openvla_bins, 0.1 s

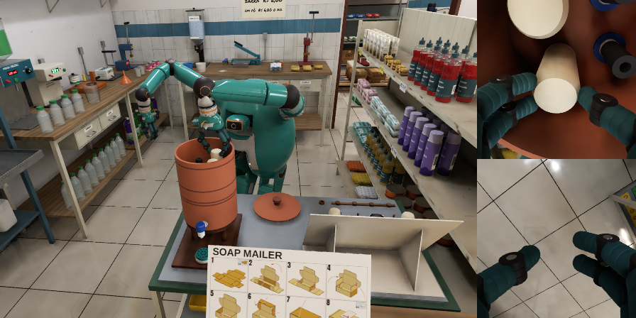R -484 -123 1727, 4 88 47, 79 27 -55, 28, tips 0 -23 145, 12 22 146, -12 22 147. L -81 -32 1137, 12 84 53, -93 -9 36, 33, tips 0 27 145, 12 -24 146, -12 -23 146. Base. Camera 1666, -4 -88 -47

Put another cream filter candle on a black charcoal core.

128 128 128 128 128 128 57 128 128 128 128 128 128 128 128 128 128 128 128 132 160 149 36 128 128 128 128 128 128 128 128 128 128 128 128
